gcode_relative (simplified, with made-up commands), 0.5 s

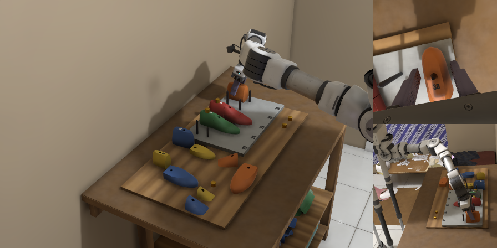R 794 -420 69, 30 -3 -95, -7 -100 0, 50. Base. Camera 199 1065 928, 41 -74 -54, -89 -46 -4

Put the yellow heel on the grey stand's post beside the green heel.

G91 G1 X7.2 Y54.9 Z50.3 A0.0 B0.0 C0.0 S43.4
